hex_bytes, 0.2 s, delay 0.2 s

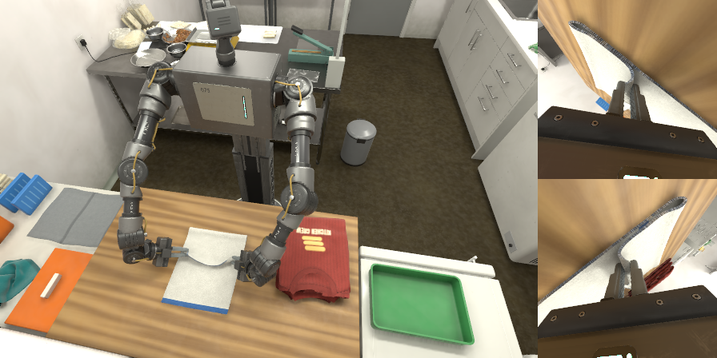R -392 1110 464, 72 65 24, 16 -49 86, 11. L -175 1110 426, -59 65 47, -15 49 -86, 11. Base. Camera 1143, -2 79 61, 100 3 0

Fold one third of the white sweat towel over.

80E7F17E680D7F37EBBD081281B7E1800800800BC9800800800
